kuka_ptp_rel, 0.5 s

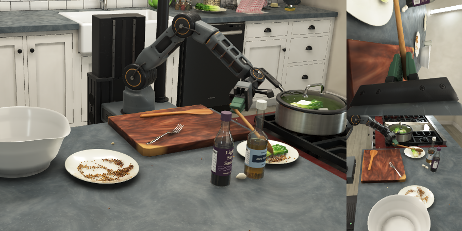R joints -33 34 93 -73 77 -144, 571 127 1031, 52 -77 -36, 19 -30 93, 11. Torso joints 470. Camera 2032 -1020 1638, -81 49 -33, 50 86 5

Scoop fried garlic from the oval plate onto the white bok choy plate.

PTP_REL {A1 0.47, A2 -1.82, A3 2.58, A4 -0.81, A5 -0.55, A6 0.04}
GRIP(0.0)
